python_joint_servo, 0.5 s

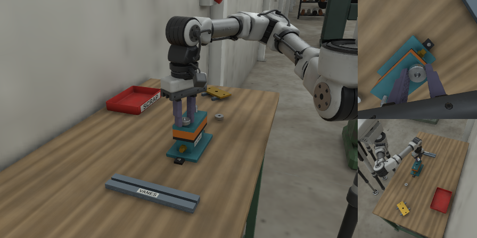R joints 61 103 -75 128 -71 93 100, 597 33 988, 0 0 -100, 52 86 0, 29. Torso joints 611. Base. Camera 347 662 1316, 35 -83 -43, -92 -38 -2
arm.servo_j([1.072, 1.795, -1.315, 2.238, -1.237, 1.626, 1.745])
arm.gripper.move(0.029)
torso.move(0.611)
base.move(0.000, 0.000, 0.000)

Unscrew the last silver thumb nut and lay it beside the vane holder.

arm.servo_j([1.046, 1.705, -1.275, 2.236, -1.279, 1.716, 0.621])
arm.gripper.move(0.000)
